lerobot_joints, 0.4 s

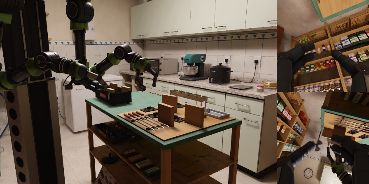R joints -11 -29 141 1 -35 -133, 439 -84 288, 53 59 -60, -84 41 -34, 34, tips 0 -26 146, 12 25 147, -12 25 147. L joints -3 -9 131 -10 -60 -132, 533 165 259, 48 -35 -80, 79 57 22, 33, tips 0 26 146, 12 -25 147, -12 -25 147. Torso joints 792. Base. Camera 962 -774 440, -45 87 -20, 89 46 -2
{"right_j1.pos": -10.8, "right_j2.pos": -29.3, "right_j3.pos": 140.9, "right_j4.pos": 0.8, "right_j5.pos": -35.4, "right_j6.pos": -132.6, "right_grip.pos": 27, "right_thumb_x.pos": 0.0, "right_thumb_y.pos": -25.9, "right_thumb_z.pos": 145.6, "right_index_x.pos": 11.5, "right_index_y.pos": 24.9, "right_index_z.pos": 146.5, "right_middle_x.pos": -11.5, "right_middle_y.pos": 24.9, "right_middle_z.pos": 146.6, "left_j1.pos": -3.4, "left_j2.pos": -9.3, "left_j3.pos": 130.7, "left_j4.pos": -10.0, "left_j5.pos": -60.3, "left_j6.pos": -131.6, "left_grip.pos": 26, "left_thumb_x.pos": 0.0, "left_thumb_y.pos": 25.5, "left_thumb_z.pos": 145.5, "left_index_x.pos": 11.5, "left_index_y.pos": -24.7, "left_index_z.pos": 146.6, "left_middle_x.pos": -11.5, "left_middle_y.pos": -24.7, "left_middle_z.pos": 146.6, "t1.pos": 791.6, "forward.pos": 0.0, "left.pos": 0.0, "turn_left.pos": 0.0}

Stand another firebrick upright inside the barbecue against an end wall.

{"right_j1.pos": -10.8, "right_j2.pos": -29.3, "right_j3.pos": 140.9, "right_j4.pos": 0.8, "right_j5.pos": -35.4, "right_j6.pos": -132.7, "right_grip.pos": 27, "right_thumb_x.pos": 0.0, "right_thumb_y.pos": -25.9, "right_thumb_z.pos": 145.5, "right_index_x.pos": 11.5, "right_index_y.pos": 25.0, "right_index_z.pos": 146.5, "right_middle_x.pos": -11.5, "right_middle_y.pos": 24.8, "right_middle_z.pos": 146.9, "left_j1.pos": 3.5, "left_j2.pos": 9.0, "left_j3.pos": 118.6, "left_j4.pos": -19.9, "left_j5.pos": -79.6, "left_j6.pos": -131.5, "left_grip.pos": 26, "left_thumb_x.pos": 0.0, "left_thumb_y.pos": 25.8, "left_thumb_z.pos": 145.6, "left_index_x.pos": 11.5, "left_index_y.pos": -24.5, "left_index_z.pos": 146.2, "left_middle_x.pos": -11.5, "left_middle_y.pos": -24.5, "left_middle_z.pos": 146.2, "t1.pos": 791.6, "forward.pos": 0.0, "left.pos": 0.0, "turn_left.pos": 0.0}
